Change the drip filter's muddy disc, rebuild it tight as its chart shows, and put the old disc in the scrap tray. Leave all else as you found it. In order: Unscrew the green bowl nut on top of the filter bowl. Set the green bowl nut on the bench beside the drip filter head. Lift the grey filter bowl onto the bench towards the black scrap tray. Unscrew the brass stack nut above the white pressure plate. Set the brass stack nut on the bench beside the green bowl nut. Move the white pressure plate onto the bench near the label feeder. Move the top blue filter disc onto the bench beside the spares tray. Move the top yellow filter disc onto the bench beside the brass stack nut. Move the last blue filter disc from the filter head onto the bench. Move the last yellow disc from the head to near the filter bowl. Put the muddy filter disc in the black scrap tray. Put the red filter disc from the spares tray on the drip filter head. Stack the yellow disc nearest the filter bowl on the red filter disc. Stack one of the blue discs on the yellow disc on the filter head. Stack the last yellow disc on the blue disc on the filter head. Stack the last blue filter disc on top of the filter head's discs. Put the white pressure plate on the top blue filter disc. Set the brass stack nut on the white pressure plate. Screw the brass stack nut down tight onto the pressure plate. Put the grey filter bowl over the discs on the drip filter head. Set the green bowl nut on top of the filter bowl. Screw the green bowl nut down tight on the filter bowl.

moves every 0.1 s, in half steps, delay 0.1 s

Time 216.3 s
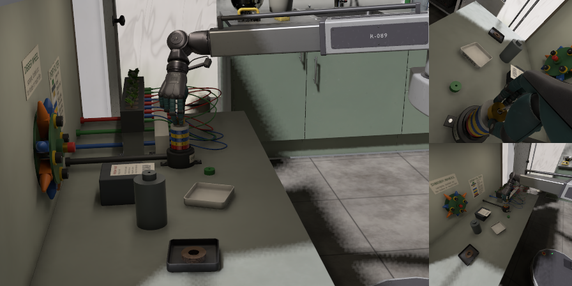C519 R472629687501600500474500403024t516528621i523566623m506567622r492530572l484530563e499578710

R497500499501608502500r500499496l501500497
R498500501500608500500t501526490i499488497r500499496
R498500501500608500500
R498500501503608501500r500500496l500501499
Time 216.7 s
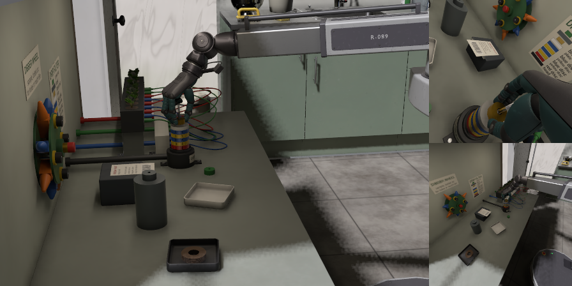C519 R472629687501600500413501451024t516527622i524566623m506567622r492529568l484530559e518577699

R498500501503606501500
R499500503501608502500
R499500503500608500500r499500497l500501499
R499500503502608499500
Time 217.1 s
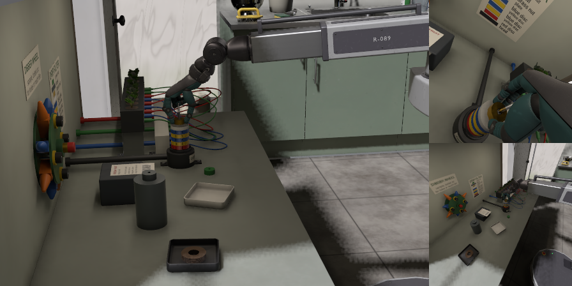C519 R472629686500600499408500538024t515528622i525566623m506568623r492529566l483530558e523577677

R499500503502608499500
R500500504502608499500
R500500504501608497500
R502500504501608497500
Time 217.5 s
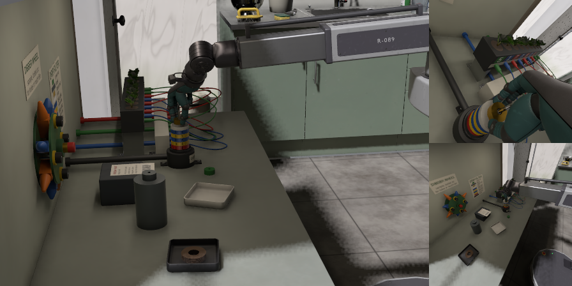C519 R472629687499600499464500593024t515528622i525566623m506567623r492529564l483531556e508577663

R502500504501606497500t502520493i498491498m500490496
R502500504499600498500t500507498i499497499m500497499r500500499
R502500504499584498500t499500500i500501500m500501500r500500501
R502500504499534498500t499500500r499500500
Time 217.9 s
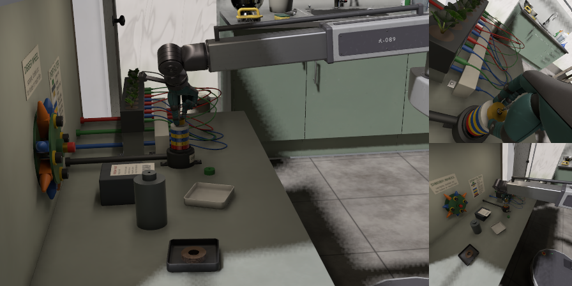C519 R472629687499600500538500593026t515526622i525566622m507568622r492529564l483531556e488578662

R501500502499482498500t500500499i500501500m500501500r500500499
R502500499499436498500t501501499i500502500m500502500r500500499
R500500500498406501500t500499499i500503500m500504500
R501500502498394501500t500496500i500506500m500505500r500500503l500499504
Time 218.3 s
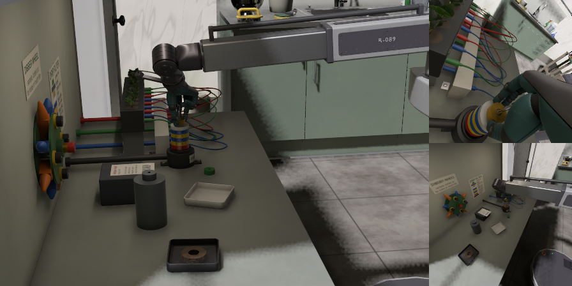C519 R472630687501600500526500597029t515524622i525568623m507569623r492529565l483531556e493578661

R499500503498390501500i500506500r500501507l500500505
R498500501499390503500t500497500i499504500r500501505l500501510
R499500498499390503500r500500503l500500507
R500500500499390503500r499502507l500501505
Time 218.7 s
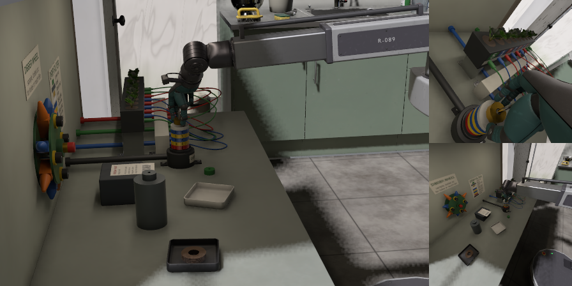C519 R472630687501600500450501586038t515520622i524574623m507574623r492529570l483531562e513577667

R500500500499390503500t500501500l500502504
R498498501499392503500l500502504
R498498501497392504500r500501502
R498498501497392504500
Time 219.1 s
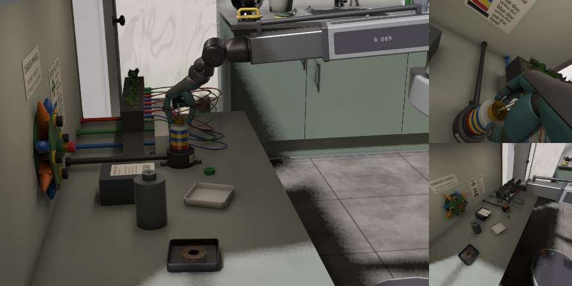C519 R472630687502600501401502513038t515521621i524574623m507574623r491531577l482532568e524577687

R496498502497392504500l500500501
R496498502496392502500l500500501
R496498502496392502500
R496498502496390502500l500500501
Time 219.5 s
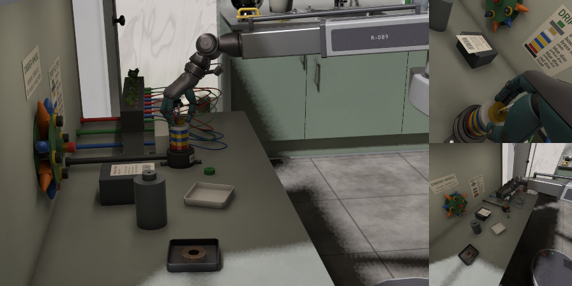C519 R472630687501600501422501438038t515521621i524574623m507574623r491532578l482532569e513577703

R498498501498390501500m500499500l500500502
R498498501498394501500t500504500i500497500m500495500
R496498502497404499500t500508500i500493500m500492500
R496498502497442499500t500511500i500490500m500490500
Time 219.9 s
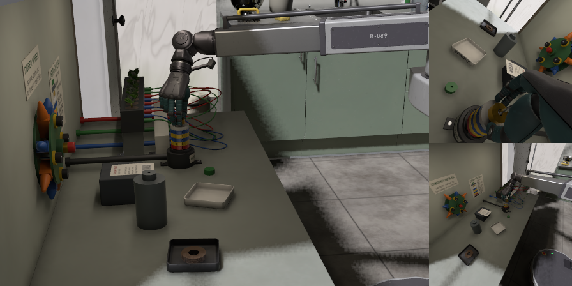C519 R472630687500600501489501401034t515523622i524573623m507571623r491532578l482532570e494578709

R496498502497478499500t499503500i500491500m500501500
Rt500507498i499500500m499496498r500499498l501500499
Rt501517494i499497499m499491496r500499496l501499496
R498500501500504500500i499496498l502499496
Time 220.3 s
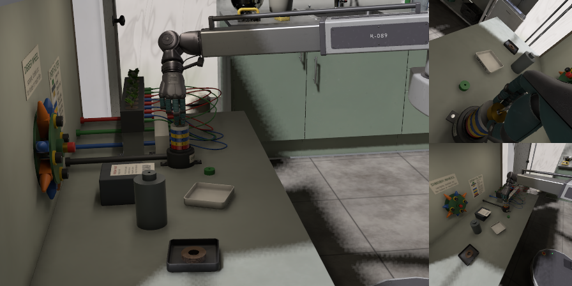C519 R472629687500600500507500400028t515526622i524568623m506569623r491531578l482532570e491578710

R497500499500522500500t501519494i499491498m500487496r500499496l502499496
R499498498500544500500r500499496l502500496
R499498498500572500500m500489497r500499496l501500496
R500500500501596502500t503521493i499491498m500488496r500499496l501499496
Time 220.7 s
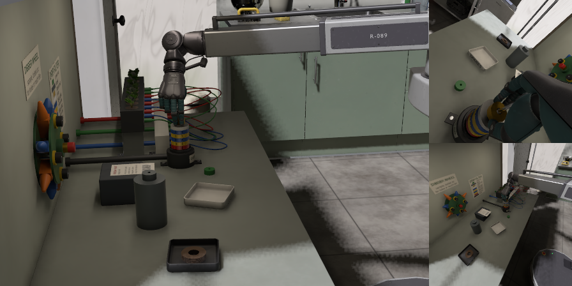C519 R472630687501600500490500400025t515527622i524568623m506567622r492530574l483531565e495578710

R500500500501606502500t503524491i498490497m500488495r500499496l501499496
R500500500500608500500t504526490i498488497m500486495r500499496l501500496
R500500500500608500500r500499496
R500500500503608501500r500499496
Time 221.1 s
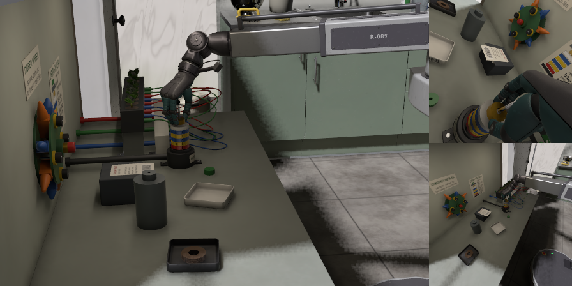C519 R472630687501600500425500434024t515527622i524567622m507567623r492529569l484530560e514578703

R499500498503608501500r500500496l500500498
R499500498503608501500
R499500498503608501500
R500500500503608501500r500500497
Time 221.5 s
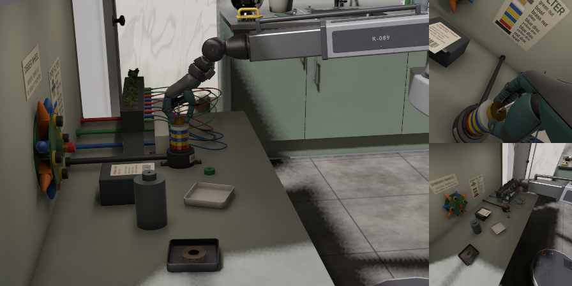C519 R472630687501600499400501509024t515527622i524567622m507567623r492529566l483531557e524577686

R498500501503608501500
R498500501502608499500
R498500501502608499500
R498500501504610498500
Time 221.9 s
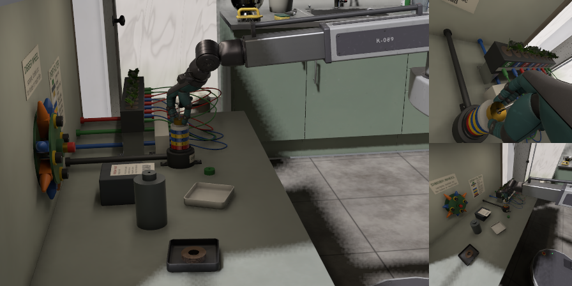C519 R472630687500600499437501578024t515527622i524567622m507566623r492528564l483530556e517577669

R498500501503610496500
R498500501501608497500t502520493i499491498m499490496
R499500503501600497500t501507498i500497499m500497499r500500499
R499500503501582497500t500499500i500501500m500501500r500500501
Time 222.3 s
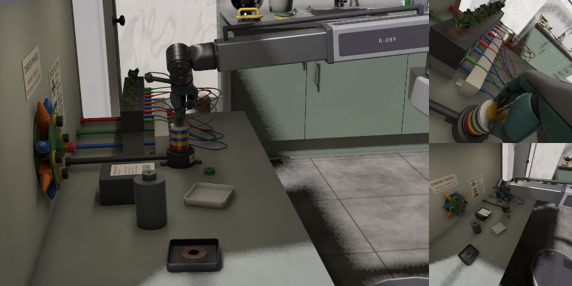C519 R472630687499600500522501598025t515527622i524567622m507566623r492528564l483530556e492578662

R499500503501536497500r499500500
R498500501499484498500t501500500i500502500m500501500r500500499
R500500500499436498500i500502500m500501500r500500499
R498500501500406500500t501498500i500503500m500503500
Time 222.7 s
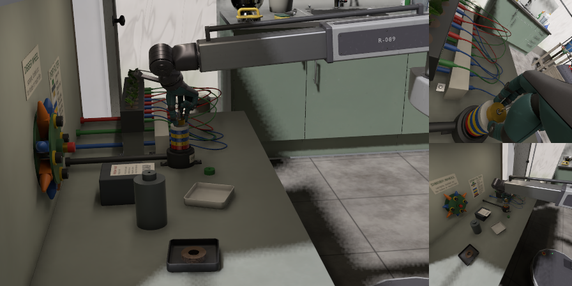C519 R472630687500600500540500592029t515524622i524568622m507568623r492528565l483530556e489578662

R500500500500394500500t500495500i500506501m500507500r500500503l500500502
R500500500500392500500r500500505l499500508
R501500502501394502500t500497500m500504500r499502509l499500507
R500500500499392503500l499501510
